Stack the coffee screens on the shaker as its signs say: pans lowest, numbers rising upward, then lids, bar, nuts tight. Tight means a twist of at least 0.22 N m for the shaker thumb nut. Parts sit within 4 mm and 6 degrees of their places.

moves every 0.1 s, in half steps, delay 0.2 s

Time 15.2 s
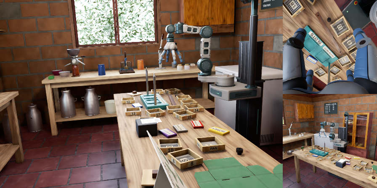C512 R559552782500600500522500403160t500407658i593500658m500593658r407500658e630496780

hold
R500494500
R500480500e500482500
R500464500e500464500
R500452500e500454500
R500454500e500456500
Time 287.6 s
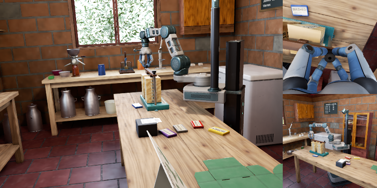C512 R508560813500600500552500585025t500478656i522500656m500522655r478500656e552492756

R500500500500608500500
R500500500500608500500t500507497i484499492m500486493r515499493
R500500500500606500500
R500500500500606500500
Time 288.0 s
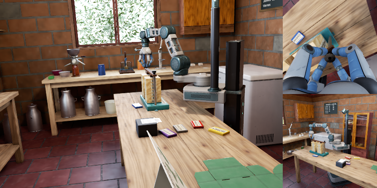C512 R508560813500600500597500525025t500478656i522500656m500522655r478500656e551493755

R500500500500608500500
R500500500500600500500t500506497i485499492m499487493r514499493e490510492
R500500500500564500500i485499493m499487494r514499494
R500500500501526498500i485499493r514499494
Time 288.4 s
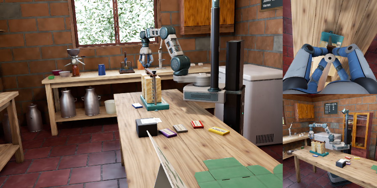C512 R508560813500600500587500450025t500478656i522500656m500522655r478500656e550494754

Rt500507497i484499492m499486493r515499493
Rt500508497i483499491r516499492
Ri483499491m499485493r516499492
Rt500504498i491500496m500492496r508500496
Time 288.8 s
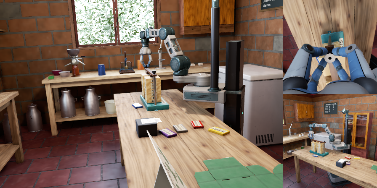C512 R508560813500600500569500428025t500478656i522500656m500522655r478500656e549495754

R500500500500496500500t500499500i500500501m500501500r500500501
R500500500500490500500t500498500i502500500m500502500r498500500
R500500500500482500500t500496500i504500500m500504500r496500500
R500500500500458500500t500494501i507500500m500506501r493500500
R500500500500422500500t500493501i508500500m500507501r492500500
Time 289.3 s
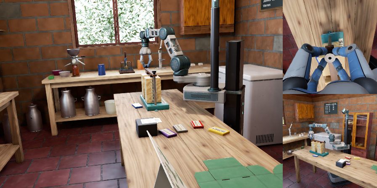C512 R508560813500600500571500430028t500477656i523500657m500524656r477500657e549495754

R500500500500396500500i506500501r494500501
R500500500500388500500m500503501
R500500500500388500500
R500498500500388500500t500499500
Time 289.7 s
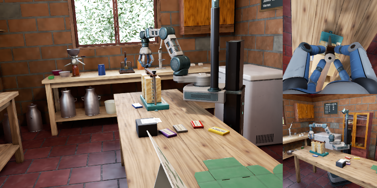C512 R508560813500600500596500472042t500470657i531500657m500530657r469500657e550494754

R502500501500388500500m500501500
R500500500500388500500
R500500500500386500500
R500500500500386500500
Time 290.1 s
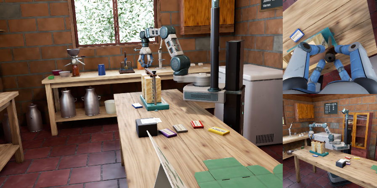C512 R508560813500600500587500550044t500468657i532500657m500531657r468500657e551493755

R500500500500388500500
R499500502500388500500
R500500500500388500500
R500500500500388500500e502500505
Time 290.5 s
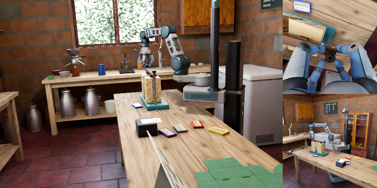C512 R508560813500600500523500597045t500468657i532500657m500532657r468500657e553491756

R500500500500388500500
R500500500501388498500
R502500501501388498500
R502498501500388500500
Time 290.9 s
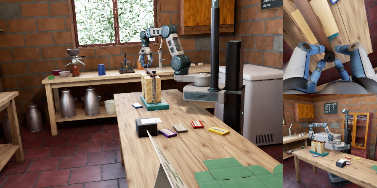C512 R508560813499600500446499584045t500468657i532500657m500532657r468500657e554491757

R500498500500388500500
R500500500500388500500
R500502500500388500500
R500500500500388500500
